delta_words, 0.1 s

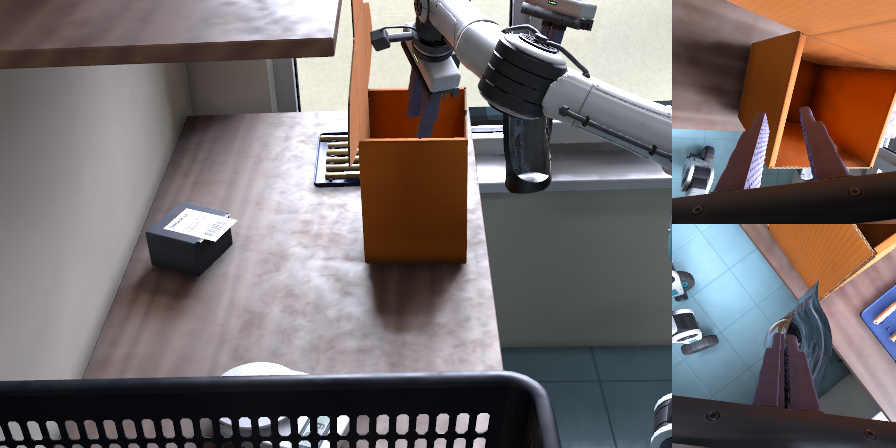R 327 797 1696, -26 94 -22, -66 -1 75, 2. L 91 743 1469, -10 92 38, -28 -39 88, 36. Base. Camera 1045, -3 54 84, 100 6 0

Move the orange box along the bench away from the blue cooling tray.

R right 0 tipaway 0 close 2 L left 1 down 5 away 6 tipnear 6 cw 4 tipleft 6
